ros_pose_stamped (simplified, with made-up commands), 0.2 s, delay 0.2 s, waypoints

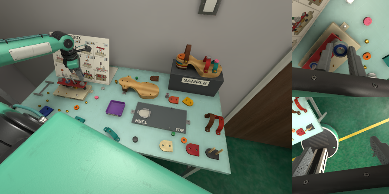R 495 -412 522, 0 0 -100, 0 -100 0, 110. L 452 620 138, 1 0 -100, -70 -71 0, 29. Base. Head 27 52. Camera 121 35 659, 55 28 -79, 46 -89 0
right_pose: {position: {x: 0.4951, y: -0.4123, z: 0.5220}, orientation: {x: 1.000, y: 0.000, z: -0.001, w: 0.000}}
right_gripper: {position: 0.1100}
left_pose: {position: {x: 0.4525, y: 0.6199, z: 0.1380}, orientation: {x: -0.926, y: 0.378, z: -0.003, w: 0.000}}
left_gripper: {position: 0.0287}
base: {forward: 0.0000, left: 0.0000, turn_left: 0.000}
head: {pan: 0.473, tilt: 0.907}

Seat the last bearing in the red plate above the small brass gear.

right_pose: {position: {x: 0.4953, y: -0.4121, z: 0.5220}, orientation: {x: 1.000, y: 0.000, z: 0.000, w: 0.000}}
left_pose: {position: {x: 0.4310, y: 0.6882, z: 0.1730}, orientation: {x: -0.926, y: 0.379, z: -0.002, w: 0.000}}
left_gripper: {position: 0.0014}
head: {pan: 0.457, tilt: 0.908}
